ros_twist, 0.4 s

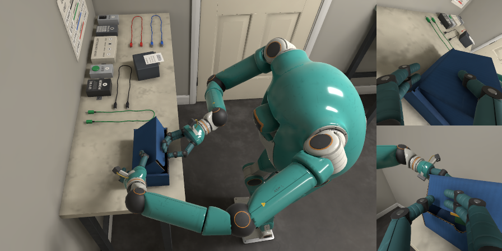R 522 84 135, 85 51 -13, 51 -86 0, 17, tips 0 -18 145, 12 17 147, -12 16 146. L 648 102 104, 12 -86 -49, -67 -44 60, 74, tips 0 46 145, 12 -45 146, -12 -45 146. Base. Camera 520 691 1047, -7 -62 -78, -100 10 1

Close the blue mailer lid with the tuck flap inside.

right_twist: {linear: {x: -0.021, y: 0.000, z: -0.044}, angular: {x: 0.04, y: -0.07, z: 0.00}}
right_gripper: {position: 0.020}
right_thumb: {thumb_x: 0.000, thumb_y: 0.000, thumb_z: 0.000}
right_index: {index_x: 0.000, index_y: 0.000, index_z: 0.000}
right_middle: {middle_x: 0.000, middle_y: 0.003, middle_z: 0.002}
left_twist: {linear: {x: -0.017, y: 0.000, z: -0.013}, angular: {x: 0.17, y: -0.39, z: -0.18}}
left_gripper: {position: 0.074}
left_thumb: {thumb_x: 0.000, thumb_y: 0.000, thumb_z: 0.000}
left_index: {index_x: 0.000, index_y: 0.000, index_z: 0.000}
left_middle: {middle_x: 0.000, middle_y: 0.000, middle_z: 0.000}
cmd_vel: {linear: {x: 0.000, y: 0.000}, angular: {z: 0.000}}
